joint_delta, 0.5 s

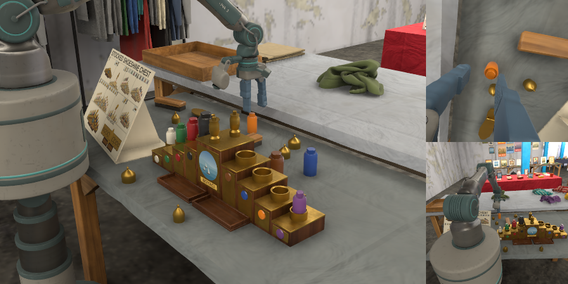R joints -1 68 65 -1 47 -98, 725 4 812, -1 -1 -100, -99 -16 1, 51. Torso joints 252. Base. Camera -51 -1373 1340, 39 84 -38, 90 -43 -3

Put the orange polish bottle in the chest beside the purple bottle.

R505516505507473490500 B500500500
